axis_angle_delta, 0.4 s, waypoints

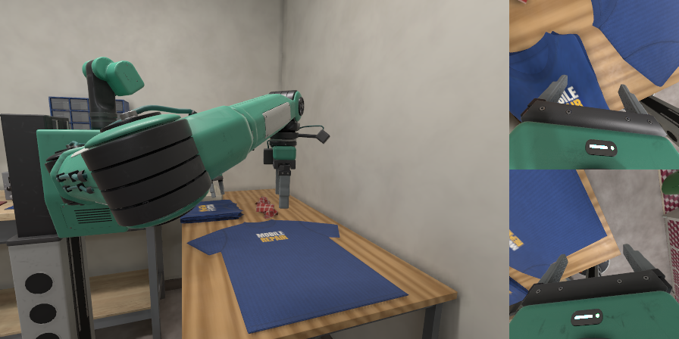R 513 -344 327, 0 1 -100, -30 -95 -1, 109. L 458 402 147, 16 -22 -96, -55 -83 10, 100. Base. Camera 293 -864 477, 28 95 -15, 96 -28 1

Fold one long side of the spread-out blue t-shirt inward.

right position: 0.5 -0.6 -5.1; rotation: 0.00 0.01 -1.00 18.7; gripper: 5.0
left position: 2.2 -4.2 0.0; rotation: 0.41 0.13 -0.90 11.7; gripper: 5.0
base: 0.0 0.1 0.0
